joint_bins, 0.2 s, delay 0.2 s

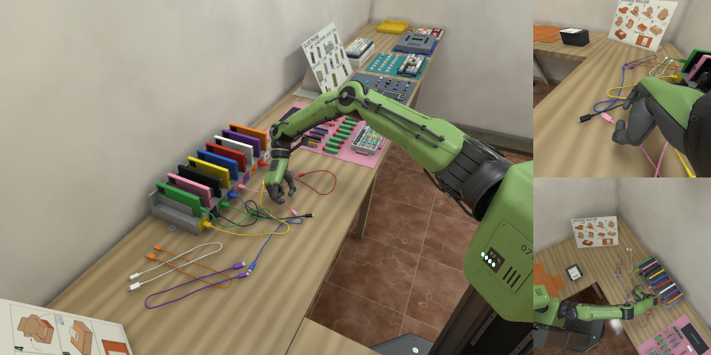R joints -57 100 57 73 87, 318 -537 35, -23 38 -90, 83 56 2, 13, tips 17 27 107, 17 67 108, 6 44 74, -10 40 66. Torso joints 619. Base. Camera 611 223 789, -22 -75 -63, -95 30 -2

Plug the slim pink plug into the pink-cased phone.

128 128 128 128 129 36 128 128 128 128 128 128 128 128 128 128 128 128 128 128 128 128
